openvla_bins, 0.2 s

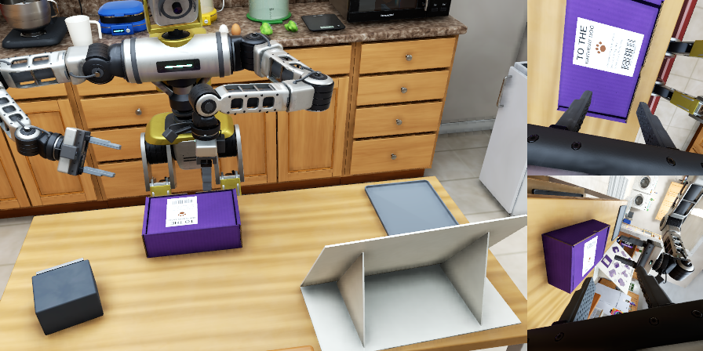R -376 -37 1209, 97 23 4, 24 -97 -7, 60. L -141 4 1202, -5 82 56, -13 -56 82, 66. Base. Camera 840, -3 -82 -57

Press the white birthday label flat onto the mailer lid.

128 128 128 128 128 128 140 158 112 127 129 128 127 185 128 128 128
